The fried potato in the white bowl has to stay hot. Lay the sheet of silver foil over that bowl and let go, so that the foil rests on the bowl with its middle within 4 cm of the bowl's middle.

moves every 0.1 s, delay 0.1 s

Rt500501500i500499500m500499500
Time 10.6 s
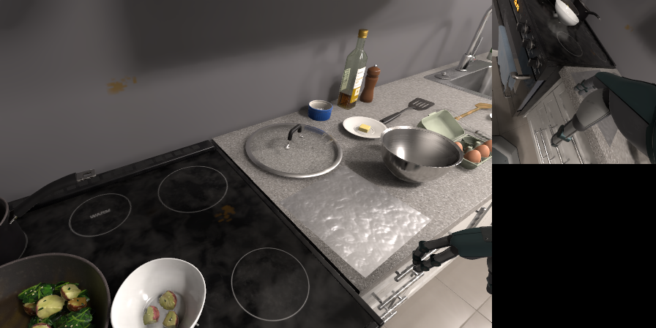C538 R597620324500600500408500540096t515488623i521606624m504606625e586490332

R498499503500501500500t500512501i500488501m500488500
R495497509500502500500t500511501i500486501
R490493517500504500500t500514501i500487501m500488500
R484490525500506500500t500513500i500488500m500488500
R479488534500507500500t500512500i500489500m500488500
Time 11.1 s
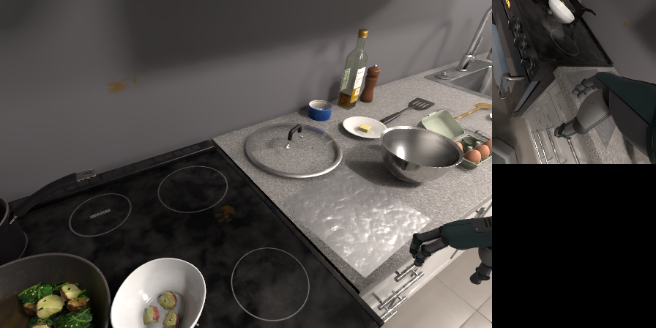C538 R593618330500600500411500545070t515504625i521588626m504591625e590483336

R476486541500508500500t500510500i500491500m500488500
R473484544500508500500t500511500m500497500
R473483545500507500500t500503500i500498500m500496500
R472484546500506500500t501510499i500491499m500495499
R472486547500506500500t501521496i500484497m500490498
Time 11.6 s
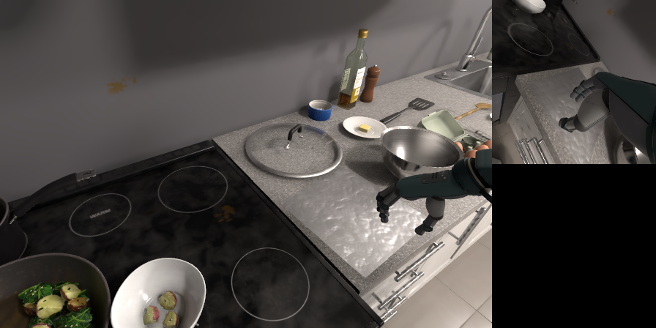C538 R578610352500600500418500557047t515517624i521578626m504579625e601469341

R475496544500505500500t500498500i500502500m500499500
R478511539500504500500t499491501m500503501
R484524527i500510501
R491529515501501500500
R498526506
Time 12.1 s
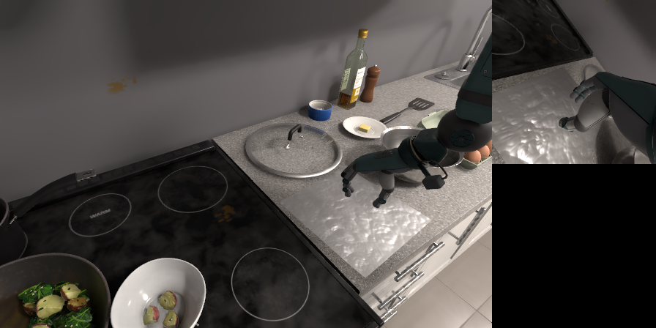C538 R568616369501600499421501562049t515515625i521579625m504579625e601476348

R500519502
R501511500
R500504500
hold
hold
